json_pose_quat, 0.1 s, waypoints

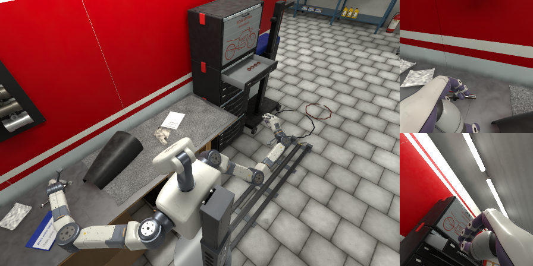R -19 -802 271, 82 -53 -21, 18 -11 98, 0, tips 15 41 124, 23 50 125, 6 50 125, -10 41 60, -21 41 54. L 808 274 158, 27 -52 -81, -89 -46 0, 57, tips 15 -11 125, 23 -82 126, 6 -83 125, -10 -40 66, -21 -39 60. Base. Camera -289 340 1250, 41 -56 -71, -83 -56 -4
{"right": {"position": [-0.019, -0.802, 0.271], "rotation": [0.550, 0.683, 0.374, 0.301], "gripper": 0.000, "thumb": [0.015, 0.041, 0.124], "index": [0.023, 0.050, 0.125], "middle": [0.006, 0.050, 0.125], "ring": [-0.010, 0.041, 0.060], "little": [-0.021, 0.041, 0.054]}, "left": {"position": [0.808, 0.274, 0.158], "rotation": [0.162, 0.813, -0.493, 0.265], "gripper": 0.057, "thumb": [0.015, -0.011, 0.125], "index": [0.023, -0.082, 0.126], "middle": [0.006, -0.083, 0.125], "ring": [-0.010, -0.040, 0.066], "little": [-0.021, -0.039, 0.060]}, "base": [0.000, 0.000, 0.000]}

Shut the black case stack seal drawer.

{"right": {"position": [-0.019, -0.801, 0.271], "rotation": [0.548, 0.682, 0.378, 0.303], "thumb": [0.015, 0.045, 0.123], "index": [0.023, 0.048, 0.124], "middle": [0.006, 0.048, 0.124]}, "left": {"position": [0.808, 0.274, 0.159], "thumb": [0.015, -0.010, 0.125], "index": [0.023, -0.083, 0.126], "ring": [-0.010, -0.041, 0.065], "little": [-0.021, -0.039, 0.058]}, "base": [-0.020, -0.121, 0.109]}
